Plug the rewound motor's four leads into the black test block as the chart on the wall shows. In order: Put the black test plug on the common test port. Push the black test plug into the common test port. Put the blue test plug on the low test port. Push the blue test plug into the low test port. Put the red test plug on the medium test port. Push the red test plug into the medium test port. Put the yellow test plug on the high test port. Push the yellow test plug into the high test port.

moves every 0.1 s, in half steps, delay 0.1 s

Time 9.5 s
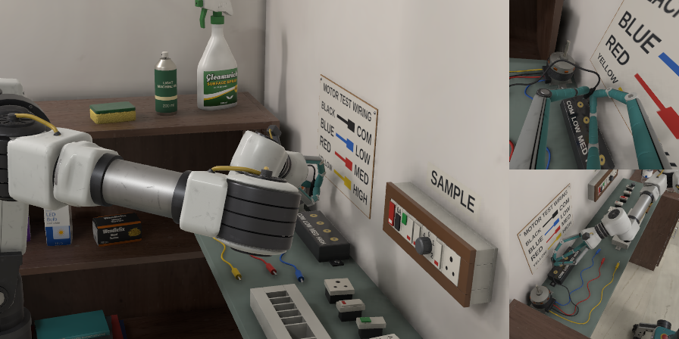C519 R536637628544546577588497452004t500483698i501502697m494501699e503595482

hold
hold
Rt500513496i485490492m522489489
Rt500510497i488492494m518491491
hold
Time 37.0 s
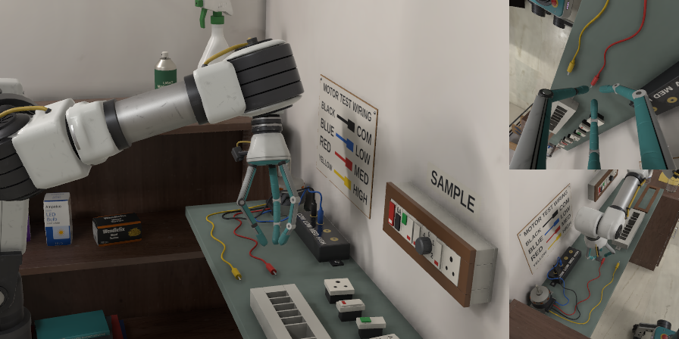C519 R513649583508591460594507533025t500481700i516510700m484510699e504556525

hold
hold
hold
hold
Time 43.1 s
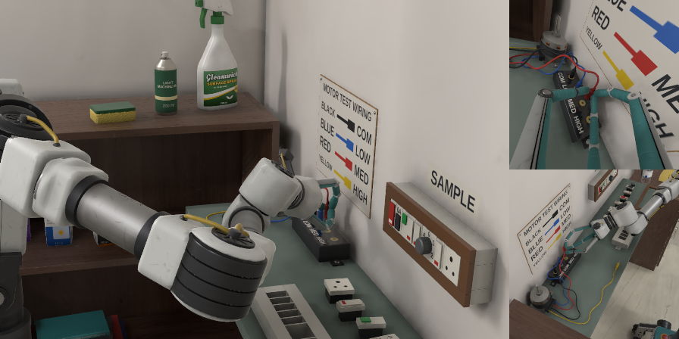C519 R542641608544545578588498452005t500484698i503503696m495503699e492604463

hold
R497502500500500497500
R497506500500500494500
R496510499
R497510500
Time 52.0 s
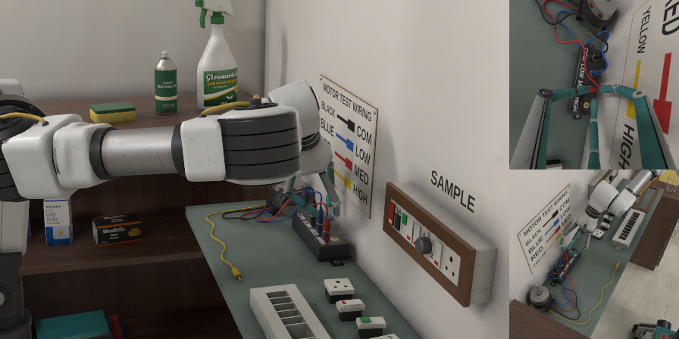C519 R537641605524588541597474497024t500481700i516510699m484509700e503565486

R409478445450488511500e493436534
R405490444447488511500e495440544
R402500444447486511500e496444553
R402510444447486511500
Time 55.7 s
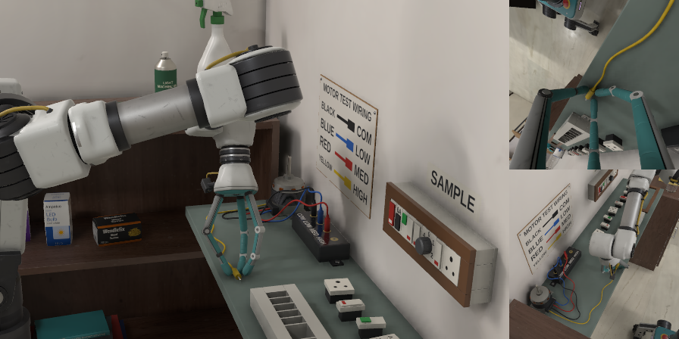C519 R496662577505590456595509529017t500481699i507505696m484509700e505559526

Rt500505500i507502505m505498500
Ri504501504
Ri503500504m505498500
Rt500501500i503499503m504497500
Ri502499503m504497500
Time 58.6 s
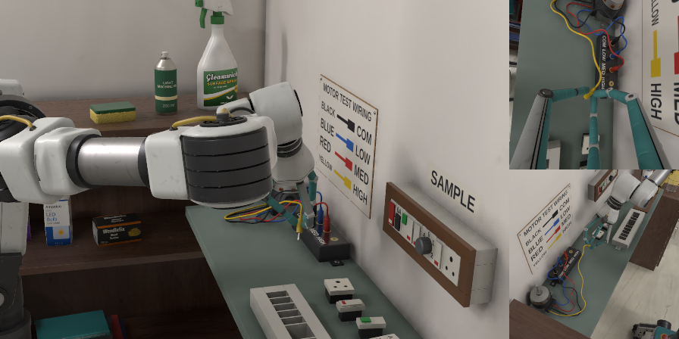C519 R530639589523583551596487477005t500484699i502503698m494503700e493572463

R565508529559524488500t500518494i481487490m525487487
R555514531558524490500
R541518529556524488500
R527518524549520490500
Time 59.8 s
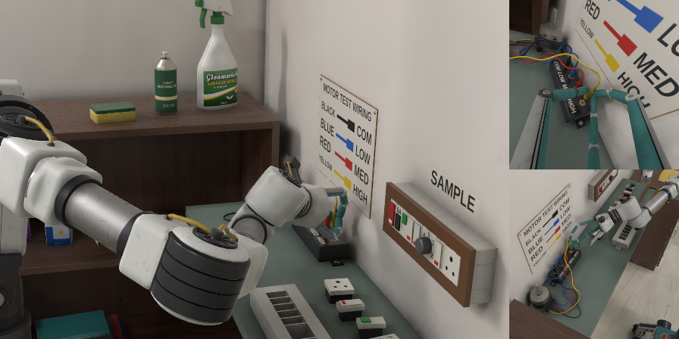C519 R545642598544545578588497452005t500484699i502503698m494503700e487601455

hold
R496500502500500492500
R493506502499500480500
R492510500497500479500
R494512500498500485500
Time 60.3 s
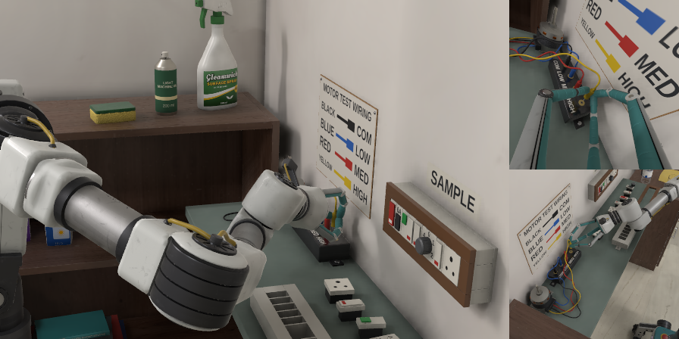C519 R544643598547542578587490452005t500484699i502503698m494503700e486604455

R497508500
R499510501
R497510503
R499508504
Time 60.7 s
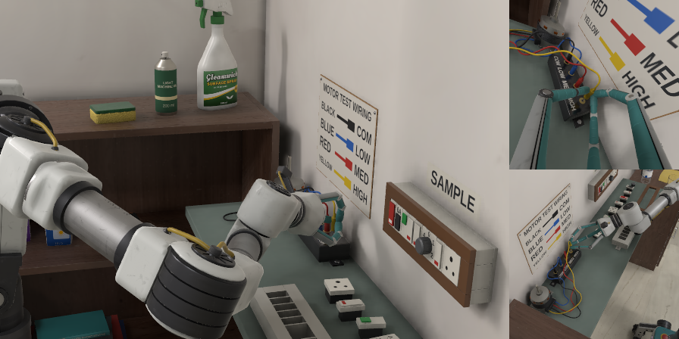C519 R544644598549541577587487452005t500484699i502503698m494503700e485606455

R500504503
R502504504
R500506503
R499508501
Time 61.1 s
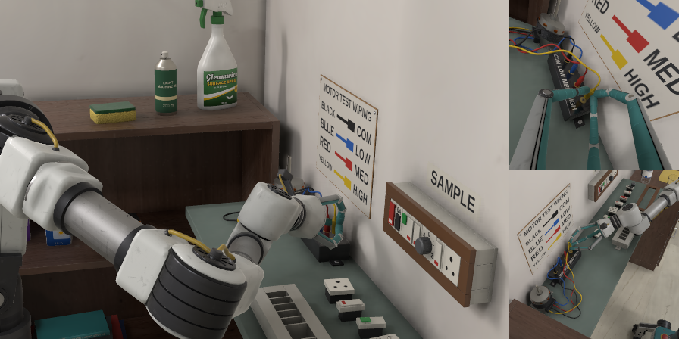C519 R545646598549541577587487452005t500484699i502503698m494503700e485607455

R497510500
R497512500t500513496i487490493m518490491
R497512500t500516495i483488492m521488490
Rt500517494i481487490m523487488
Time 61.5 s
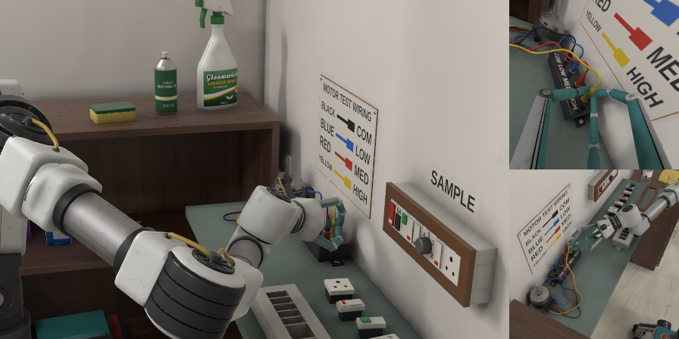C519 R544647598549540578587487452005t500484699i503504698m495503699e485608455

Rt500518494i480486490m524486488
R500508500
R500508500
hold
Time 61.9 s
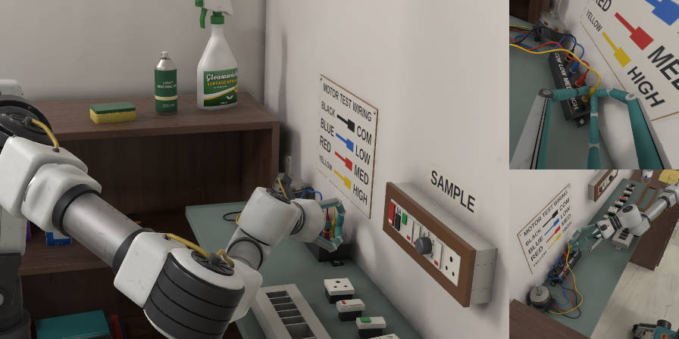C519 R544647598549540578587487452004t500484698i503503698m496503699e485609455

hold
R499506501
R499508501
R499510501
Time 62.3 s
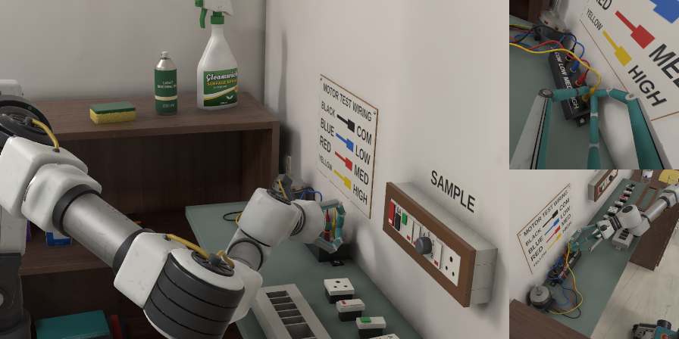C519 R544648598549540578587487452004t500484698i503503698m496503700e485609455

hold
R499510499
hold
R500510500
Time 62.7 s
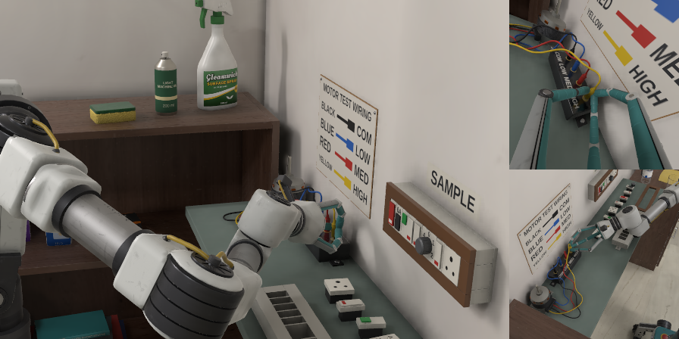C519 R544648598549540578587487452004t500484698i503503698m496503699e485610455

hold
hold
hold
R500504500t500513496i485490493m517490492
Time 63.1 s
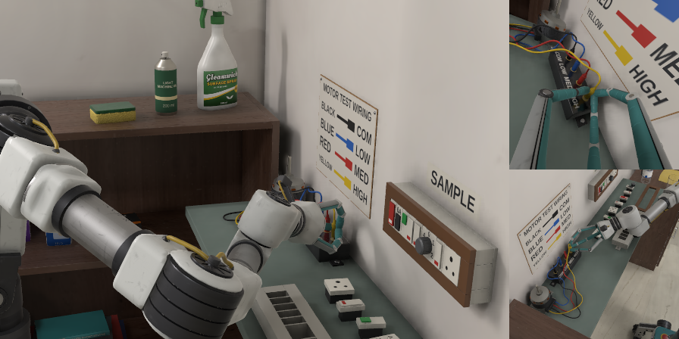C519 R544648598549540578587487452004t500484698i503503698m496503699e485610455

R499502501t500504499i496497498m505497498
R499498501496500502500t500499500i501500500m499500500
R497496503492496500500t500499500i501500500m499500500
R497488506480490501500t500498500i501500500m498501500
R499482507466486502500t500498500i501501500m498501500
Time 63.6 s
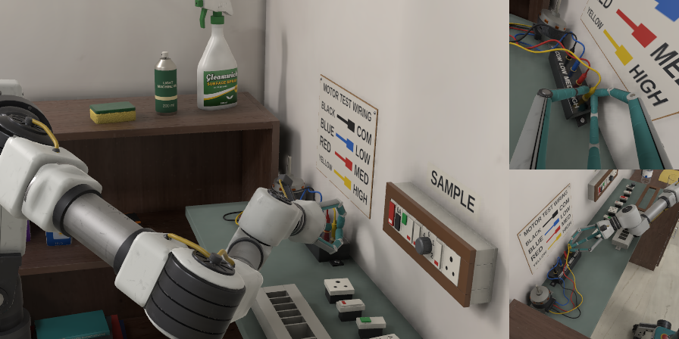C519 R544648598548542577587487453008t500482699i505505698m494504700e486606456

R501476511452480503500t500497500i503501500e544396534
R499474513442476505500e549388550
R498476511437472505500t500499500i505502500m497502499
R495476512435470506500t500501500i506503500m493504499
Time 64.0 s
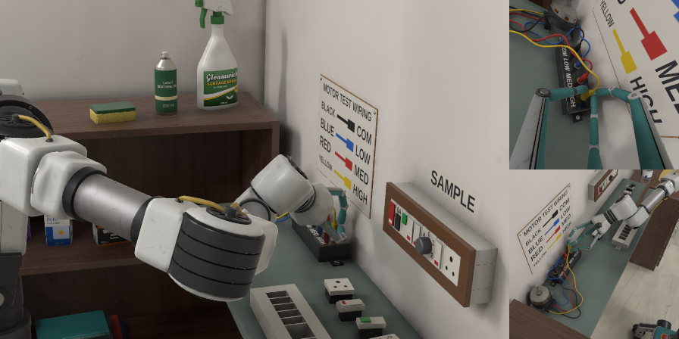C519 R545646599539562568592477469014t500479699i508506698m492505700e494589464

R495478512441474506500t500502501i506502501
R493482510449478506500t500503500
R493488507466486505500t500503500
Rt500502500i501501500
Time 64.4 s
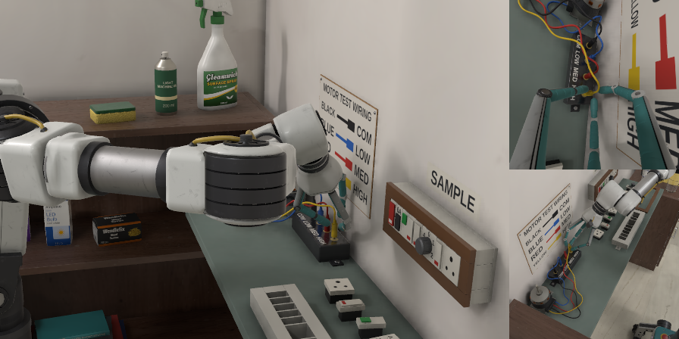C519 R544644600528582549596473491021t500481699i514508699m486508699e501574477

hold
hold
R497498500
hold
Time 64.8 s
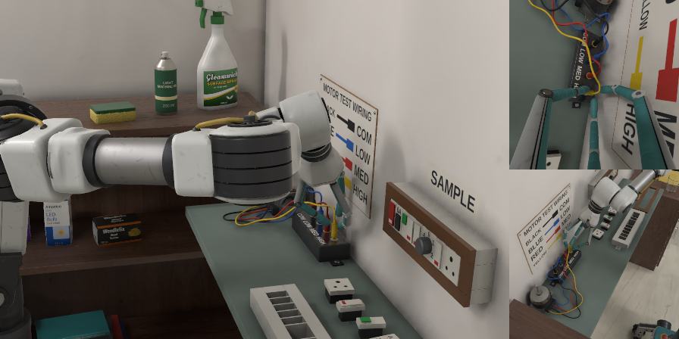C519 R544644599526585546596474494021t500483699i515509699m485509699e501573478

Rt500505500i497498500m504498500
hold
Rt500505500i497498500
Rt500504500i497498500m503498500
Rt500501500i501500500m499500500
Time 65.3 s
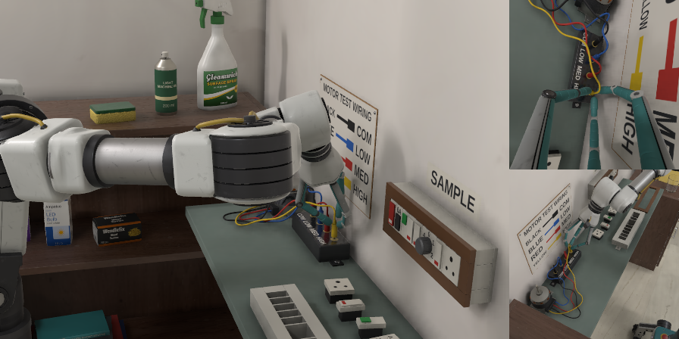C519 R544644599526585546596474494013t500488699i512507699m489507699e501573478

Rt500510496i488493495m512493495
Rt500521491i474485487m526485487
Rt500530486i463478479m537478479
hold
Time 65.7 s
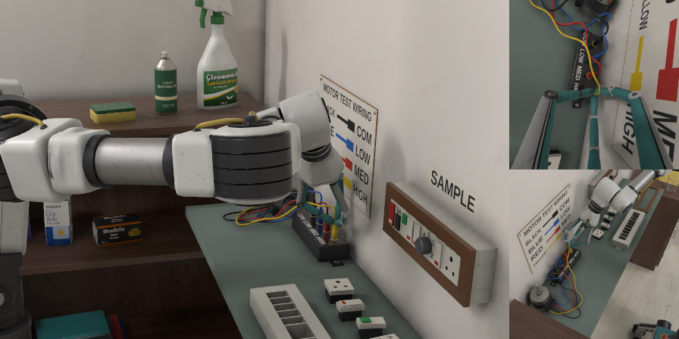C519 R544644599526585546596474494002t500493698i507504697m493504698e501573478

Rt500523490i472484486m529483485
R497500503t500517493i479488490m522487489
R497502503t500512496i485492494m516490493
R496506502t500507498i492495497m509494496
R497512500t500503499i496498499m505497498
R497518500t500504499
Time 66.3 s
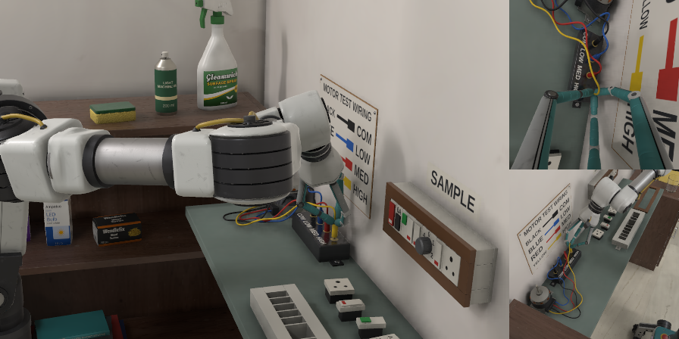C519 R544644599526585546596473494002t500493698i507504697m494504698e501573478

R496522499
R496524499
R497526497t500504499i492495498m506494498
R497528497t500504499i490494497m507493497
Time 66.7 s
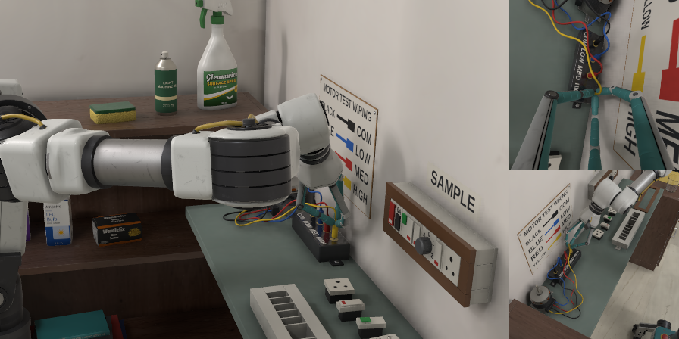C519 R543645599527584547596473494003t500494697i509506698m494506698e501574478

Rt500505499i488493496m508492497
R499526499t500506499i487492495m510490496
Rt500507498i485491494m511489495
Rt500508497i484490493m512489494
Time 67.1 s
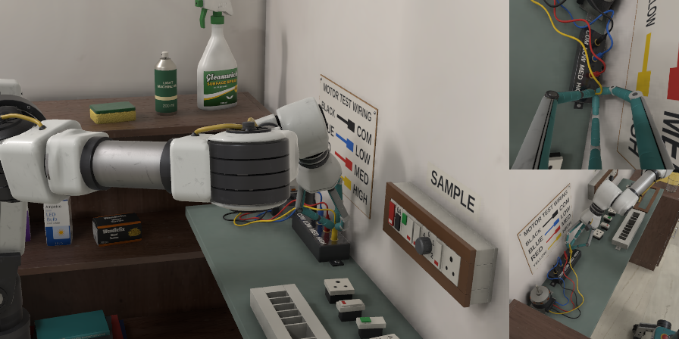C519 R543646599526584547596473494003t500495697i510506699m495507698e501575477

Rt500509497i483490493m514488494
Rt500510496i481489492m515487493
Rt500511496i480488491m516486492
Rt500512495i479488490m518486491
R499514501t500513495i477487490m519485491
R500510503t500515495i476486489m520484490e500496503
R500504503t500516494i475486488m521484489
R502498504i474485487m523483488
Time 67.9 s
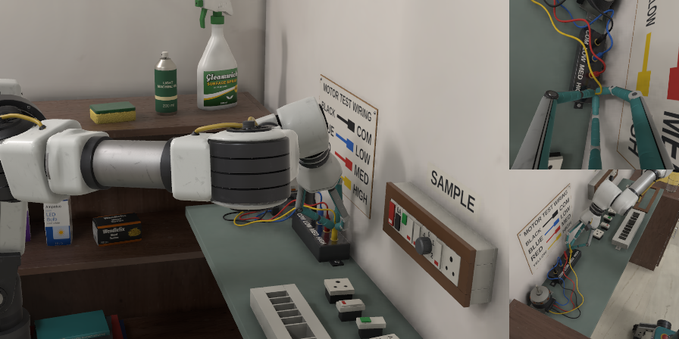C519 R543646599526585546596473494003t500495697i509505699m495507698e501574478

R502496504t500518493i473485486m524482487
R502494504t500519492i471484485m525482486
Rt500520491i470484484m527481485
R499496504t500521491i469483484
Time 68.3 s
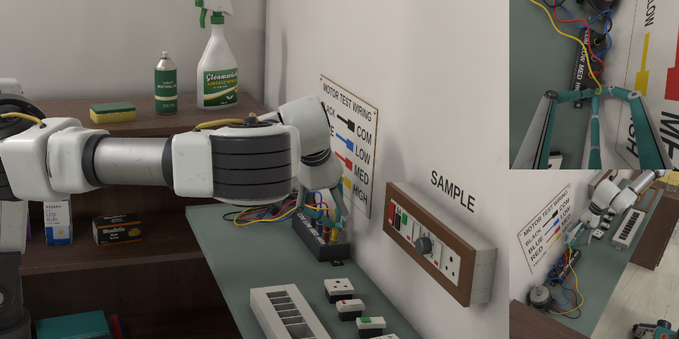C519 R543646599526585546596474494002t500495697i508504698m495506698e501573478

hold
hold
Rt500520491i471484484
R499500504t500512495i481489490m518487491
Rt500495500i499500497m499498498
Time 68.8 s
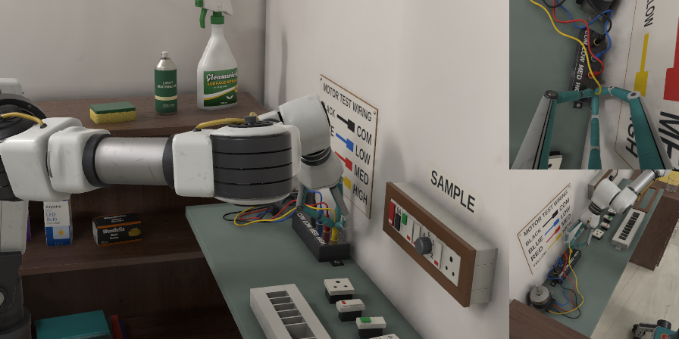C519 R544646599526585546596474494002t500494697i508504699m495506698e501573478

R497498503t500483503i512507501m486505502
R497496500t500481503i514509501m483507502
R494492497t500484503i514509503m484508503
R493484493t500495501i505504501m494503501
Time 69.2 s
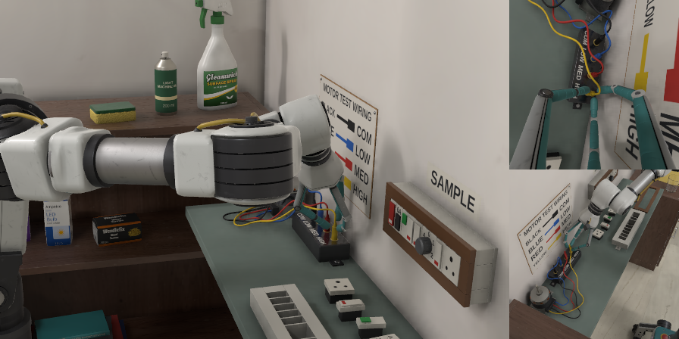C519 R544646599526585546596474494031t500477700i519510699m481511699e501573478

R488476489t500500499i500501500m499501500
R481464483m501500500
R473454476t500501500
R460444472
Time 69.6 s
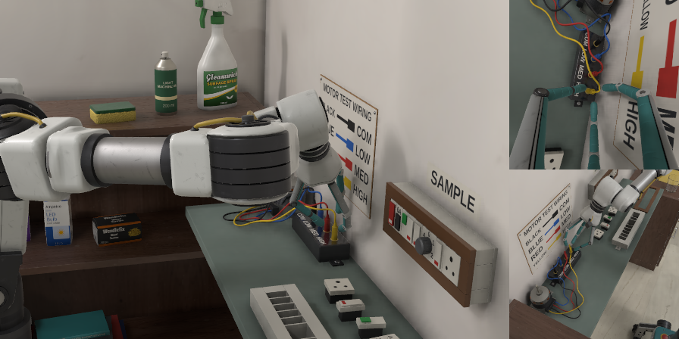C519 R542642597526585546596474494037t500475699i521513700m478513700e499571475

R452440470
R443440470e471474458
R439444472
R442452478
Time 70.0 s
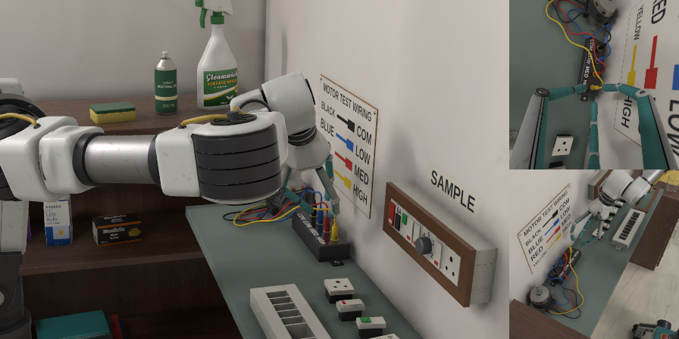C519 R534632592526585546596473494037t500475700i521513700m478513700e495567468

R449460481
R463472488
R474480493
R484490497
